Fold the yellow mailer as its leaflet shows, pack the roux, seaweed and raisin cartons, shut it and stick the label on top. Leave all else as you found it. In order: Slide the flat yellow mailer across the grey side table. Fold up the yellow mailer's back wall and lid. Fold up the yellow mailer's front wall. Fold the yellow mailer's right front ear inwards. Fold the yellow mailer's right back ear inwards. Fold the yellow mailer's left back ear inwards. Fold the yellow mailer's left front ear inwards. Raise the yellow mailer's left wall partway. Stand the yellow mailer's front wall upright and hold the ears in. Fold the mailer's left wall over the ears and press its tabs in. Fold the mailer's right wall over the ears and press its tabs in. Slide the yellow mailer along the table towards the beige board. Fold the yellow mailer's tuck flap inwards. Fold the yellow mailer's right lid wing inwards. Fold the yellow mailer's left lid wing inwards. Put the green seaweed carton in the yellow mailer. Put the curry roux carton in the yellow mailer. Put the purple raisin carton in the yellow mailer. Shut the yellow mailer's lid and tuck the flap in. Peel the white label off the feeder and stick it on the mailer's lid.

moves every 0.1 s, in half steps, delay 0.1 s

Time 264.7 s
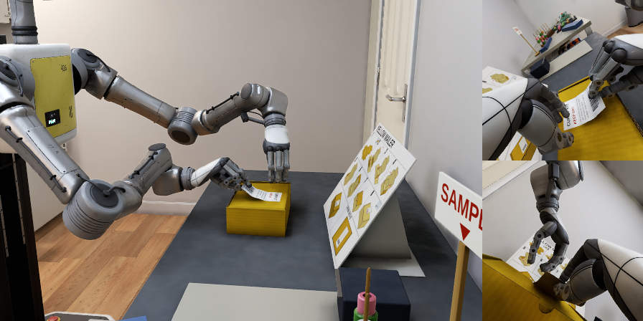C516 R503608567585550483549413491000t518545633i518556634m507548568r489547560e419596493 L522604574500600494490506599025t515470634i525429635m507429635r489428631e453580648

R496498502t499510496 L493524459506500499500
Rt499510496 L494526476
Rt499510496 L495528489
Rt499510497 L497524497
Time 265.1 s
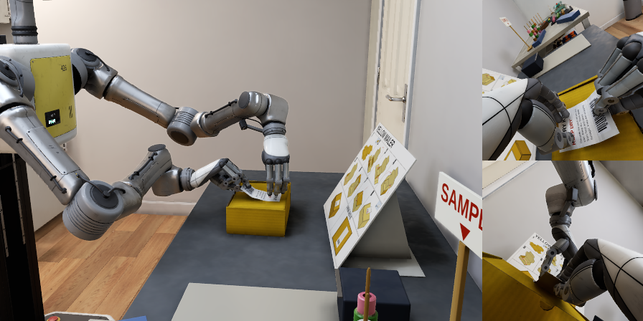C516 R503608567585550483549413491000t518544633i518556634m507548568r489547560e419597493 L521611564500600500490500600025t515470634i525429635m507429635r489428631e453580639

Rt499510497 L498518501i500499500
Rt499510496 Lm500498501
Rt499511496 L499516503
Rt499511496 Li500498501
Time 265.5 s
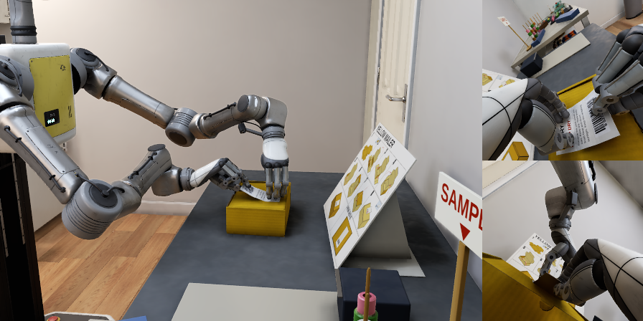C516 R503608567585550483549413491000t518544633i518556634m507548568r489547560e419597493 L521611564501600500490500600025t515471634i525430635m507430635r489428631e453580639

Rt499511496 Lm500497501
Rt499511496
Rt499508497i501491497 Li500497501m500496502
Rt500503499i501497499 Lt500498500
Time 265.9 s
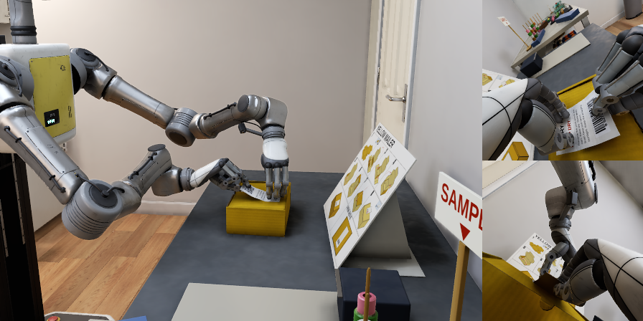C516 R503608567585550483549413491000t518544633i518556634m507548568r489547560e419597493 L521611564501600500490500600025t515471634i525430635m506429635r489428631e453580639

Rt500499500i500501500
Li501496501
Rt500499500i500501500 Lm500496502
Rt500499500i500501500
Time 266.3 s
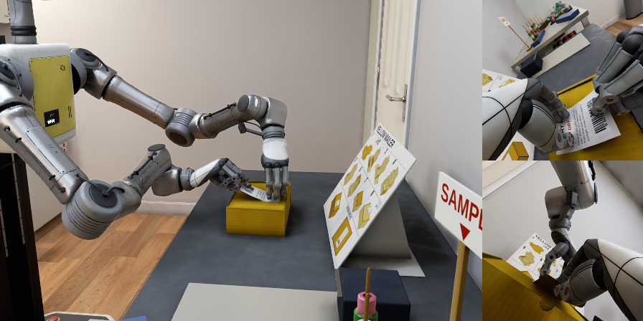C516 R503608567585550483549413491000t517543634i518557635m507548568r489547560e419597493 L521611564501600499490501600025t515471634i525430635m506429635r489428631e453580639

Rt500498500i500503500
Rt499498500 Lt500498500i501496501m500496502
Rt500498500 Li501495501
Ri499501500 Lm500495502
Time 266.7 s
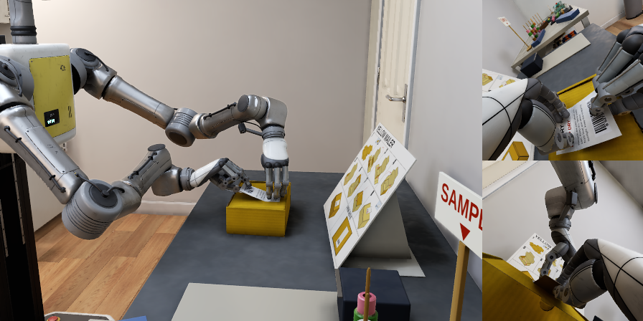C516 R503608567585550483549413491000t517540634i518560635m507548568r489547560e419597493 L521611564501600499490501600025t515471634i525429635m506429635r489428631e453580639

Rt500499499
Rt499495499i499504500m500500502r500498504
Rt499494500i499505501m500499508r500499505 Lm500496502
Rt499494500i499505501m500499505r500499506
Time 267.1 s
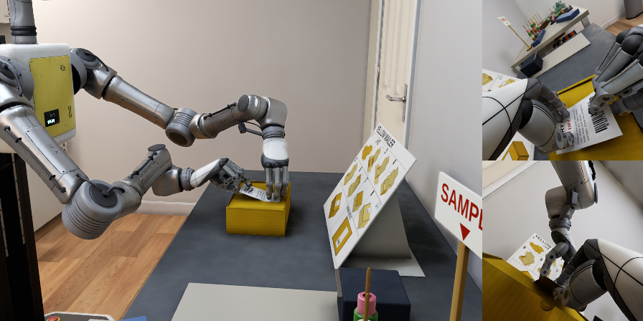C516 R503608567585550483549413491003t516536633i517563635m507548570r489546563e419597493 L521611564501600500490501600025t515470634i525428635m507428635r489428631e453580639

Rt499494501i499505501m500497505r500499506
Rt499494500i499504500m500498504r500499505
Rm500499504r500498504
Ri500502500 Li500496500
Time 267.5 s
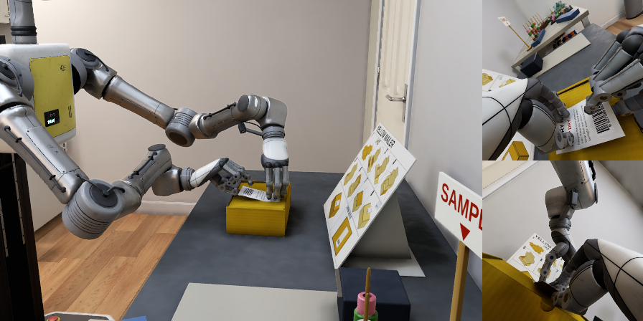C516 R503608567585550483549413491010t515530634i516568635m507545576r489545569e419597494 L521611564501600499490501600025t515470634i525428636m507428635r489428631e453580639

Rt500498501m500501502
Ri500501500r500500501 Lm500496503
Ri500501500m500501502 Li500499501
R494500501 L498516501501500502500
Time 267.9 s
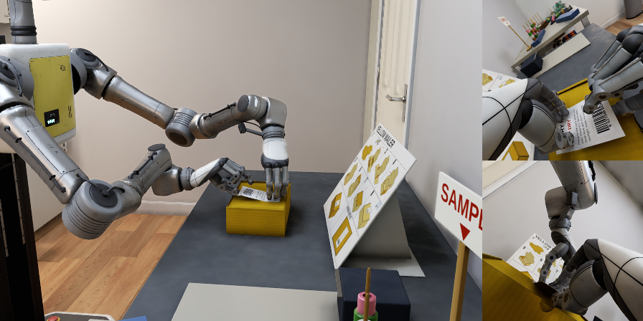C516 R503608567585550483549413491011t515530634i517569635m507546579r489544571e419597493 L521611564501600500490501600027t515470634i525425636m506429635r489428631e453580639

R487500501t500498500i500501500 Li500501500
R481500502 Li500501500
R476500504 Lm500494502
R468498508 Li499501500m500493502
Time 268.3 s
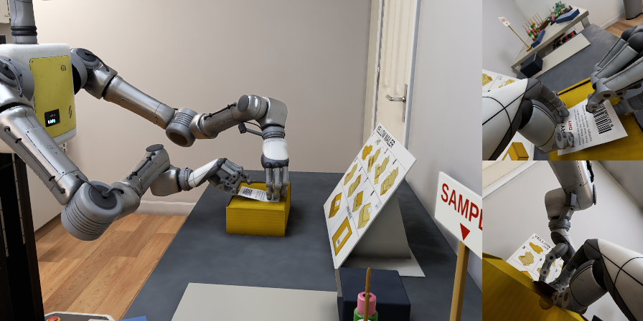C516 R501608567585550482549413491011t515532634i517570635m507547580r489544571e418598493 L521611563501600499491501600024t515469634i525427636m506430635r489428631e453580639

R469496510
R480498505 Lt500501501
Lt500502501
Lm500495503
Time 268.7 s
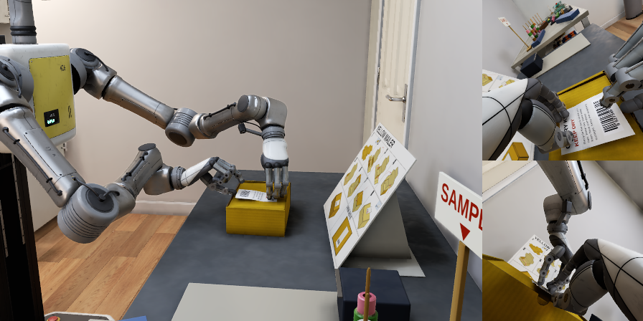C516 R497608568585550483549413491012t515530634i517570635m507547580r489544571e417599493 L521611564501600499490501600024t516468634i524428635m506428635r489428631e453580639

R500500500 Lt499503501
R497498499t499496501i499502500 L500514504t499504501i501501501
R482492495 L502506504i501501500
R466486489t499495501i500502500e494496481 L505498502t499505501
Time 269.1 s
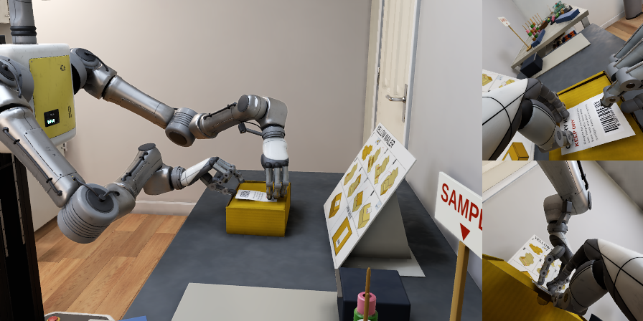C516 R495607568585550483549413491014t515529634i516572635m507547580r489544571e416599492 L521611563500600500491500600025t515469635i525428636m506428636r489428631e453580639

R460478470501498502500t499495500i500502500 L505502502t499504500
R466472449502498504500t500500499i500501500 L505510502t500501500
R476468427500498504500t500499499i500504500 L503512501t500499499m500497501
R489468413501498506500t500501500i500502500 L499510503t500498499
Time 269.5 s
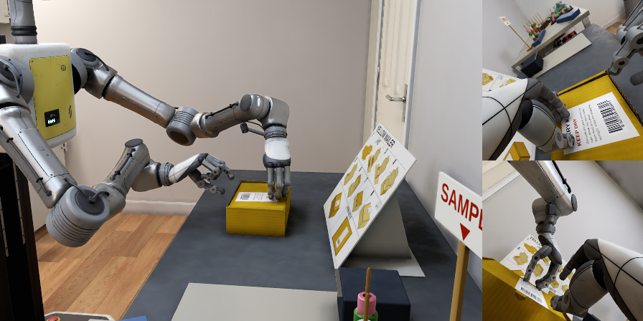C516 R488603560584552484551415491018t515526634i516573635m507547580r489544571e414597485 L522611563500600499491501600028t515473635i525429635m507427636r489428631e454579638

R501466405501498506500t500497500i500505500e479444409 L494500505t501497499m500497501
R505464404501500506500t500499500i500502500e480436412 L482492508
R506464405t500496500i500505500e474436417 L467488509t500499500m500498501
R504464406502500504500t500499500i500501500 L456488509m500500501
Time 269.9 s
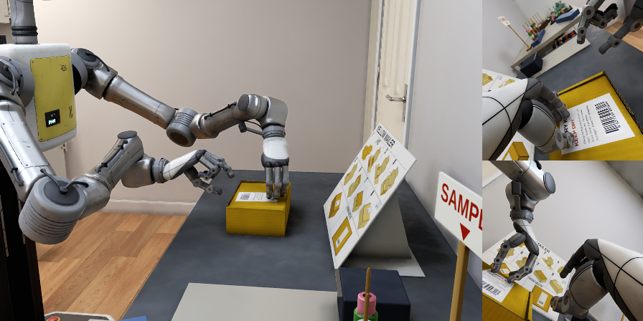C516 R489595537582556486555417491022t514524634i517578636m507547580r489544571e407582461 L519610564500600500490500600027t515470634i525429635m507424637r489428631e452581641

R503468404t499496500i499504500 L454496510m500503499
R504472402t500499500i500501500 L460506509m500504498
R504476402t499495500i500504500 L474516505
R504478411t499493500i500506500 L485518505
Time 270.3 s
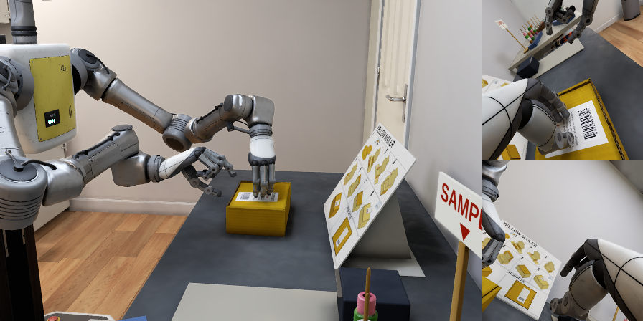C516 R490589515581557486556418491026t514521634i516581636m507547580r489544571e396567445 L511611565500600500490500600025t515470634i525429635m507428635r489428631e449587645

R501486445t499490500i500510500 L493512503
Rt498489500i500511500 L493506503i500499500
Rt498490500i500510500 L487498506
L477488508t500501500
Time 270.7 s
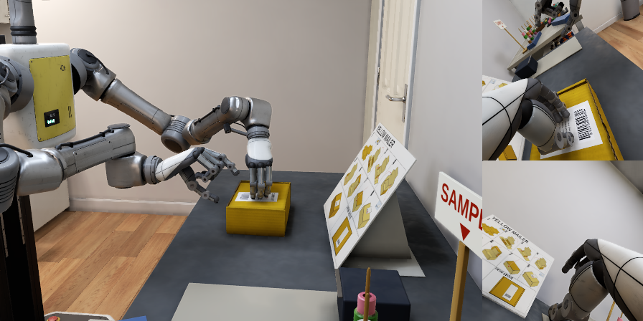C516 R490587508581557486556418491043t512510634i516592636m507547580r489544571e392562441 L510611565500600500490500600025t515470634i525429635m506429635r489428631e448587645

L464488508
L458496508
L468510506
L480518505
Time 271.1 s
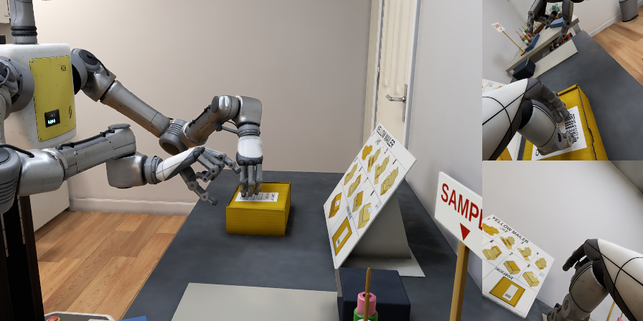C516 R490587508581557486556418491050t511505634i516596636m507547580r489544571e392562441 L503610567500600500490500600026t515471634i525428635m507429635r489428631e446591649

L490512502
L495504504
L499482513
L502454530498502501500m500499501e509486511
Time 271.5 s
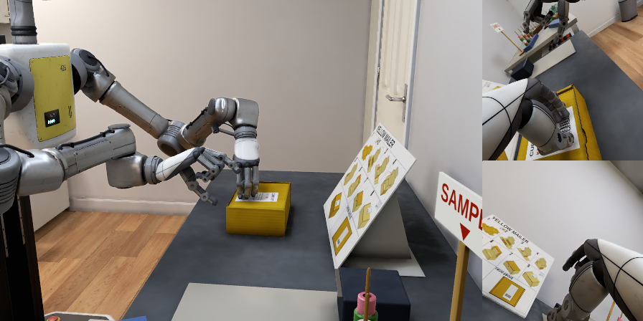C516 R490588508581557486556418491050t511505634i516596636m507547580r489544571e392563441 L501611568500600500490500600026t515471634i525428635m507429635r489428631e444592650

L509438553494502501500
L511442574488500499500
L518456593484500498500
L522470606478500499500
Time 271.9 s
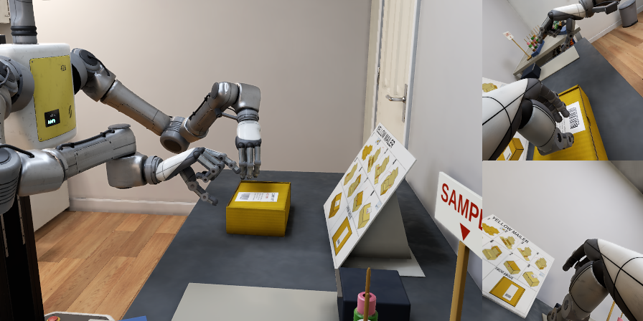C516 R490587508581557486556418491050t511505634i516596636m507547580r489544571e392562441 L504599582501600492491508599026t515471634i525428635m507428636r489428631e444590660

L522476613473500499500
L522480613473500499500
L523480615475500498500e474504554
L522482606475500498500
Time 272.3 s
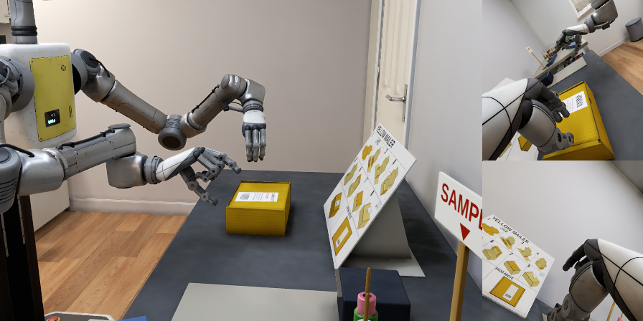C516 R490587508581557486556418491050t511505634i516596636m507547580r489544571e392562441 L510594606503596472491528596026t515471634i525428635m507428636r489428631e438591675

L512488565484500498500
L504496523
hold
hold
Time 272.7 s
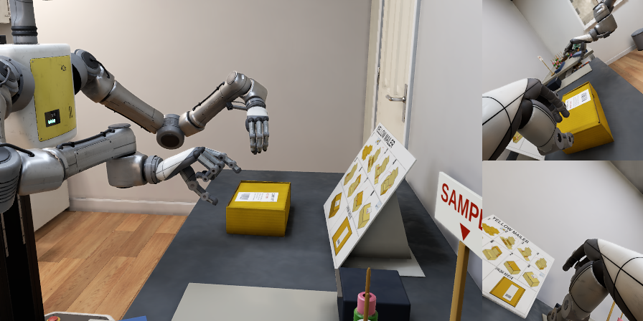C516 R490587508581557486556418491050t511505634i516596636m507547580r489544571e392562441 L511593614504594465491535593026t515471634i525428635m506428636r489428631e436591679

hold
hold
hold
R497498503
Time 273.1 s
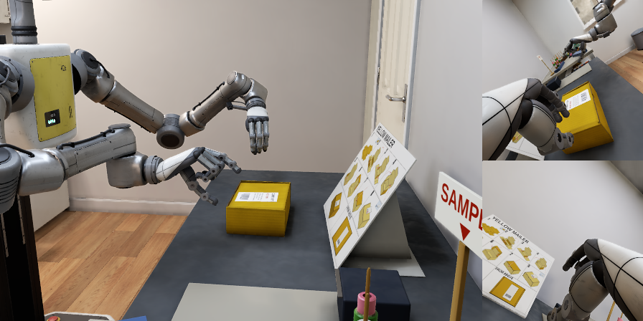C516 R490587508581557486556418491050t511505634i516596636m507547580r489544571e392562441 L511593614503594466491534593026t515471634i525428635m506428636r489428631e436591679

hold
R498498501
hold
hold
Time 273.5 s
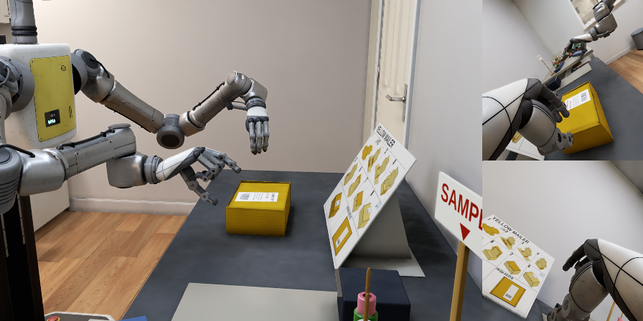C516 R490587509581557486556418491050t511505634i516596636m507547580r489544571e392563441 L511593614503594466491534593026t515471634i525428635m506428636r489428631e436591679

hold
hold
hold
hold
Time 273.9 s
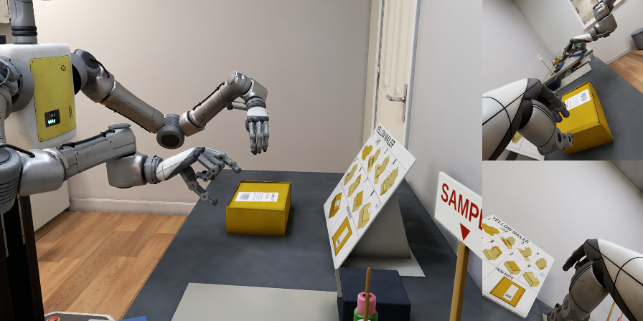C516 R490587509581557486556418491050t511505634i516596636m507547580r489544571e392563441 L511593614503594466491534593026t515471634i525428635m506428636r489428631e436591679

hold
hold
hold
hold
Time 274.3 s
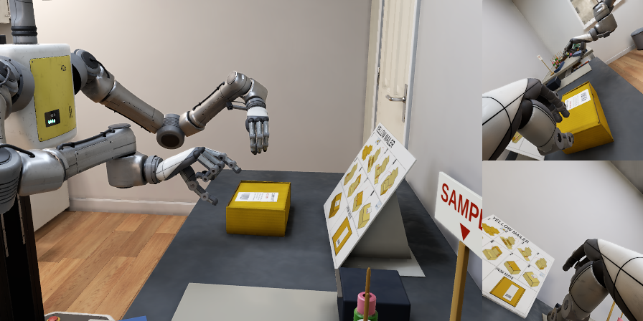C516 R490587509581557486556418491050t511505634i516596636m507547580r489544571e392563441 L511593614503594466491534593026t515471634i525428635m506428636r489428631e436591679

done
